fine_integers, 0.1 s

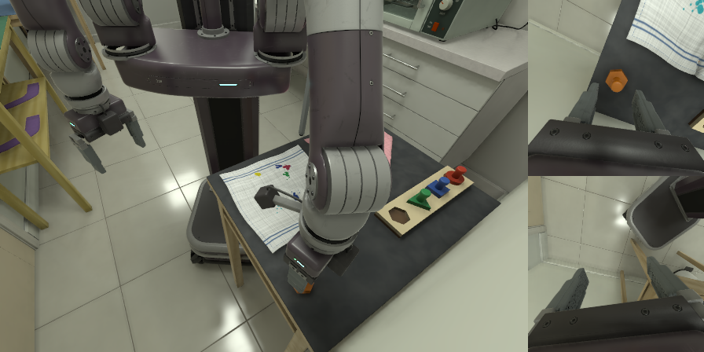R 300 -165 872, 1 0 -100, -87 50 -1, 94. L 532 252 859, -1 0 -100, -76 65 0, 55. Base. Camera 693 180 1256, -67 -2 -74, -6 100 2
29960,-16482,87207,-15672,27128,-82,9400,53243,25216,85871,13200,-28425,8,5466,0,0,0

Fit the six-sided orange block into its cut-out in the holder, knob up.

29974,-16492,87202,-15671,27127,-79,9400,53216,25270,84096,13195,-28424,1,5466,1,-24,0
